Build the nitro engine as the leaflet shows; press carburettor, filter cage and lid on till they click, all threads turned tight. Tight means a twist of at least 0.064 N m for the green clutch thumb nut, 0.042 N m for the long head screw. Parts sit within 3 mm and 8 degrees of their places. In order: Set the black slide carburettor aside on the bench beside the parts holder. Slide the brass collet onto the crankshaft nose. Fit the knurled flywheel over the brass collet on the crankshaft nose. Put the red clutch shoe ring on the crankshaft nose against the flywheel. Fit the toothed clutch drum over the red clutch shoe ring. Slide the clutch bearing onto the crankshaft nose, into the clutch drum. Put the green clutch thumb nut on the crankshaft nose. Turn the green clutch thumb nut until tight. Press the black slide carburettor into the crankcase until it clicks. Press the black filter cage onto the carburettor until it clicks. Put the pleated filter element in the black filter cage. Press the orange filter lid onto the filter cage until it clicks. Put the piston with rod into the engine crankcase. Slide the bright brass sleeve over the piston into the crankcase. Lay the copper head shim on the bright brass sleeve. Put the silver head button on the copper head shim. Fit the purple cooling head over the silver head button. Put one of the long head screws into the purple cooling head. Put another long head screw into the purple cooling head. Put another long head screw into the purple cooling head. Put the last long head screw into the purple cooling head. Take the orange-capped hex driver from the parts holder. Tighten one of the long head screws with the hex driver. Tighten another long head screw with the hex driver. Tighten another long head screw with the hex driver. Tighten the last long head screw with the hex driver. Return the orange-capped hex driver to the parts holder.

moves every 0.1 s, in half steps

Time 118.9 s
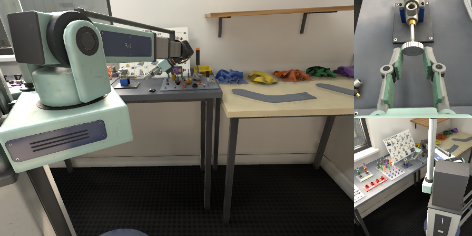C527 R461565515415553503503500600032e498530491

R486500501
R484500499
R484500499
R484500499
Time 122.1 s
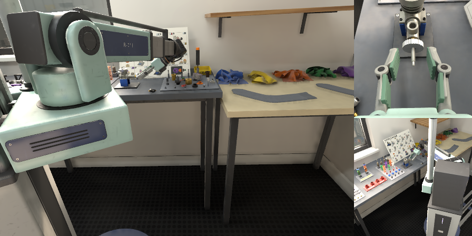C527 R454563515416555503502497600043e491528491

R579488483551474461494
R588494478566462448500
R594500474575454437500
R598502471576444429500
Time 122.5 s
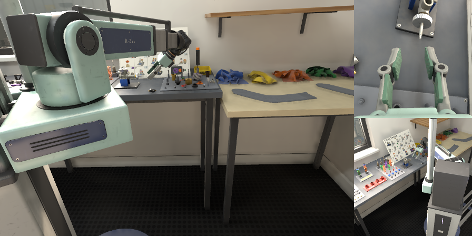C527 R466562512430571510482469593037e495519484

R598504469574440423500
R600502471567434418500
R600502471559430415500
R602502471551426411500
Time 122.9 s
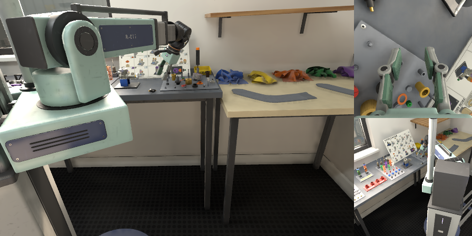C527 R480562508454587520444455570037e493511473

R600502471542424410500
R598502471534424411500
R594504472526426411500
R582512473517438422500
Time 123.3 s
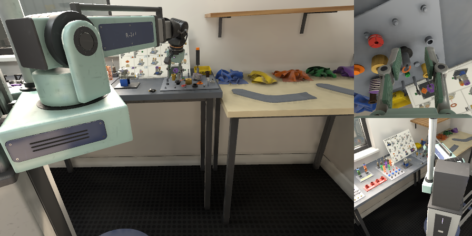C527 R497563503492595531405483526037e489509464

R566522476511450437500
R545528482506468457500
R527528488
R513522493
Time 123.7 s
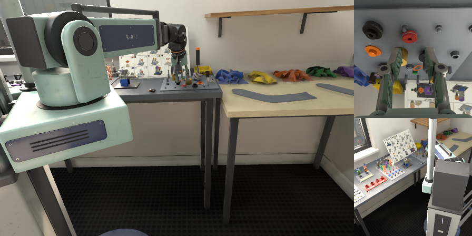C527 R505566500511593536401510504037e487512458

hold
hold
hold
hold
R500506500498500500500
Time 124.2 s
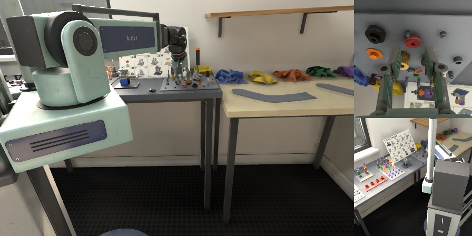C527 R506568499512593536401511503037e487514457

R500512498496500498500
R502518498
R502518496496500498500
R502514498
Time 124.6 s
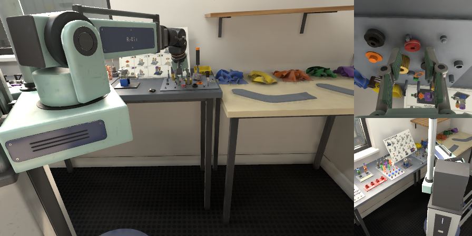C527 R506570499512593535401512503037e487515458

R502508498498500500463
hold
R500500500
hold
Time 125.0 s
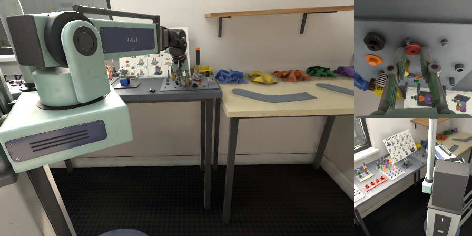C527 R506571499512593534401512503022e487516458

hold
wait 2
R498494502500502502500
R496488502499504506500
R489474507498514518500
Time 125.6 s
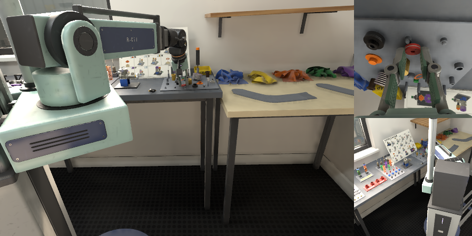C527 R506570499512593534401512503022e487515458

R479462510495526531500
R465450513490542551500
R453444518486556565500
R442452521481566578500
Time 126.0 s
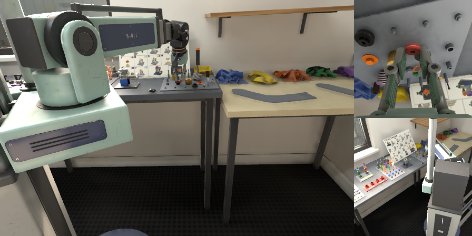C527 R502564501497596529403490522022e491509463

R432464526475570582500
R422486529465572583500
R416502531457572582500
R414514531449570581500
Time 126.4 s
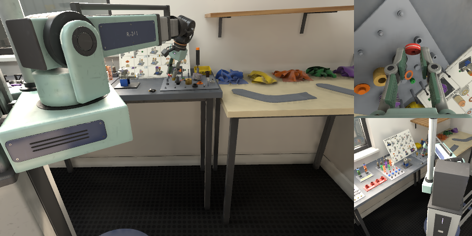C527 R491560505466591522430460559022e497508471

R412520532443566579500
R412520532436562576500
R413518534430558572500
R414512531426552569500
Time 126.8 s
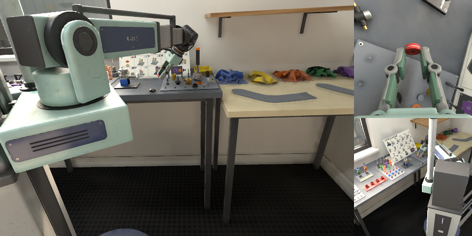C527 R479562509440579513467461586022e501517482

R416508529427546563500
R426506524438534550500
R437506519451524536500
R455506512470514523500
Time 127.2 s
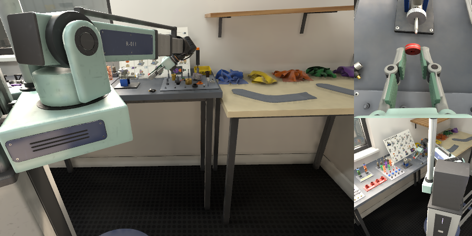C527 R465564514418557503499493600022e500528490

R470506507
R484506501
R492504501498502502500
hold
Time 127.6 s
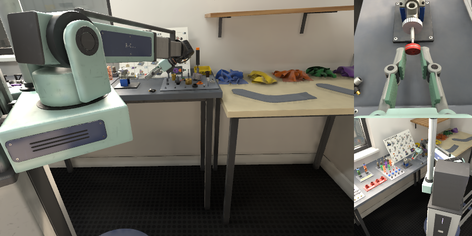C527 R462565515415553502503500600022e498530492

hold
hold
R498500500
R494500501
R490500501
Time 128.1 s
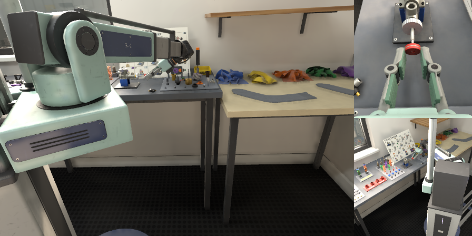C527 R461565515415553503503500600022e498531492

R486500499
R486500499
R484500499
R486500501
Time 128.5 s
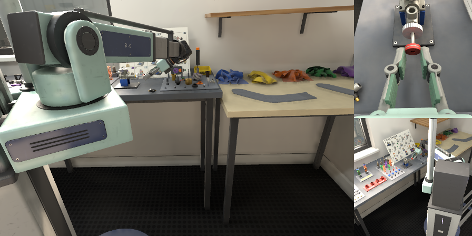C527 R459565515415553502503500600022e496531491

R486500501
R486500501
R486500501
R484500499
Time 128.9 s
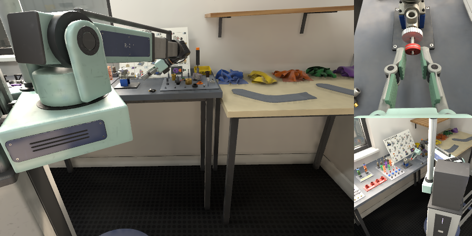C527 R457565515415553503503500600022e494530491

R484500499
R484500499
R484500501
R484500501
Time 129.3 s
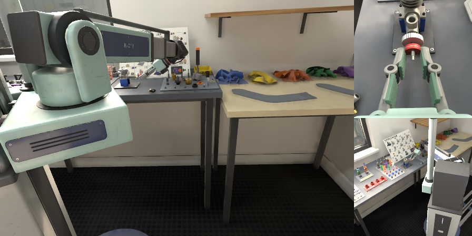C527 R454565515415553503503500600022e492530491

R486500501
R488500499
hold
hold
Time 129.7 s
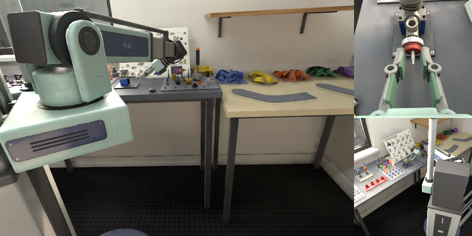C527 R453565515415553503503500600022e491530491

R496500500500500500511
hold
hold
hold
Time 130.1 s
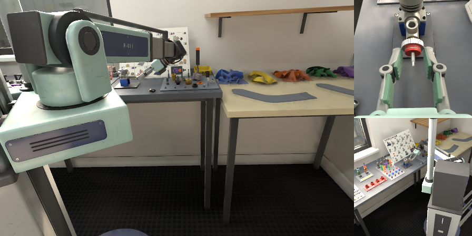C527 R452565515415553503503500600033e490530491

R502500500
R508496499
R516490499500500498500
R534478497499500492500
R551466492498500482500
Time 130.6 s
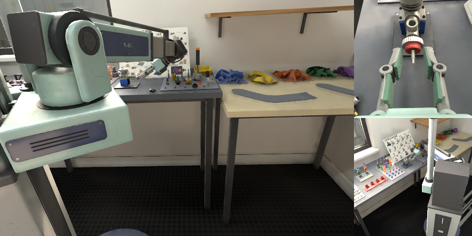C527 R454564515416554503503500600033e492529491

R571452486499500464500
R584444479497500446508
R598448471498500430500
R607460465497500420500
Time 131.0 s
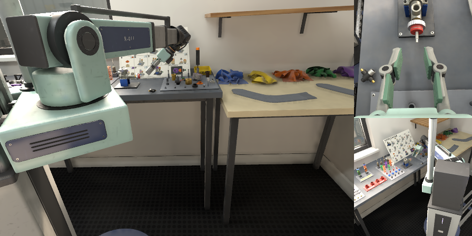C527 R466556512431572502503500600039e494514489

R619480460499500414500
R627498457498500410500
R631512457498500408500
R635518456496500406500
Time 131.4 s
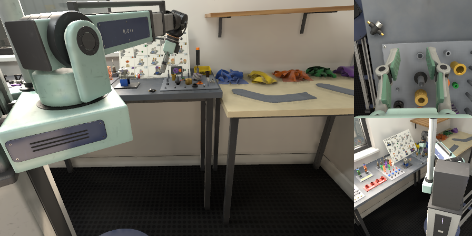C527 R484554506469595501503500600041e491502483

R635520456496500406500
R635520454496500406500
R631522457498498408500
R625524459498498412500
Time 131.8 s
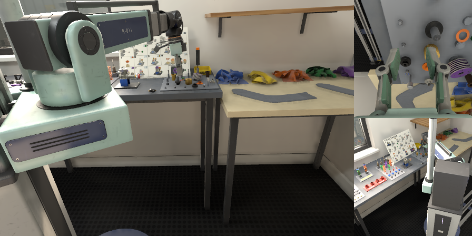C527 R505558499517599499504500600041e485503477

R605530465498498426500
R580538473499498442500
R551538484499498462500
R525534492
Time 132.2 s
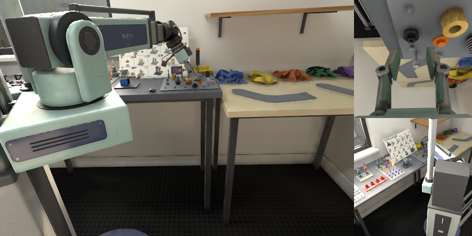C527 R519563494549587499503500600041e481512472

R510522497499500490500
hold
hold
hold
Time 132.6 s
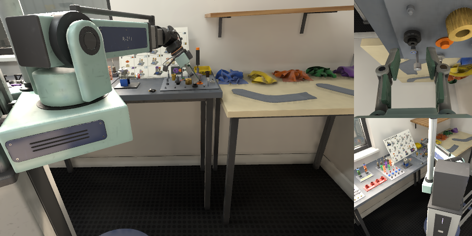C527 R520565494553585498503500600041e480515472

R500502500
hold
R500502500
R500512500
R500522500
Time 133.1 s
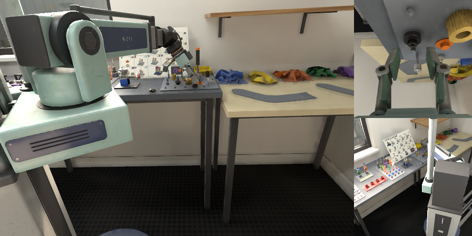C527 R520566494553585498503500600041e480516472

R502528500
R502528500
R500522500
R500514500500500500460
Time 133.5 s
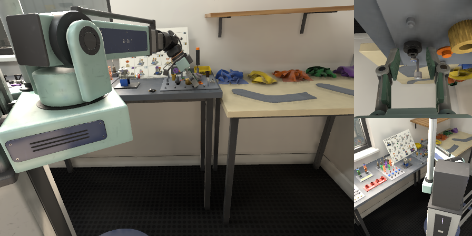C527 R521570494553585498503500600041e480519472

hold
hold
hold
R500498500
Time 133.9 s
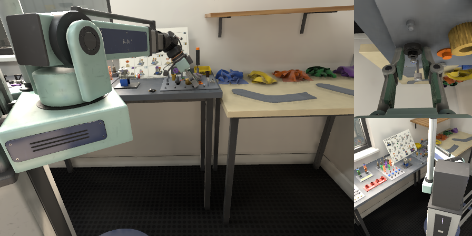C527 R520571494553585498503500600027e480520472

R500494500
R500486500
R498474500500500502500
R494460503501500506500
